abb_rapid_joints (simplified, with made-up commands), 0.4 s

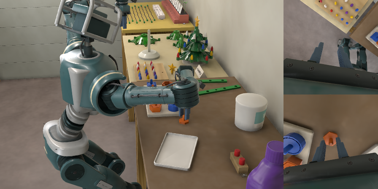R joints 116 56 -114 122 -79 81 -128, 382 -225 36, 1 0 -100, 17 -99 0, 29. L joints -9 125 27 84 124 -107 10, 379 443 283, -1 0 -100, 0 -100 0, 40. Torso joints 259. Base. Camera -409 -1443 862, 39 81 -45, 90 -44 -1
T_ROB_R: MoveAbsJ [115.8,56.1,-114.2,121.7,-79.5,80.6,-128.2], v10, fine, tool0;
T_ROB_R: g_MoveTo 28.7;
T_ROB_L: MoveAbsJ [-9.2,125.3,26.8,83.7,124.4,-106.7,10.2], v10, fine, tool0;
T_ROB_L: g_MoveTo 40.3;
Set_torso [258.9];
Set_base [0.0,0.0,0.0];

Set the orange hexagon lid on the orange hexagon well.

T_ROB_R: MoveAbsJ [114.5,56.1,-114.7,121.8,-80.8,79.6,-127.9], v30, fine, tool0;
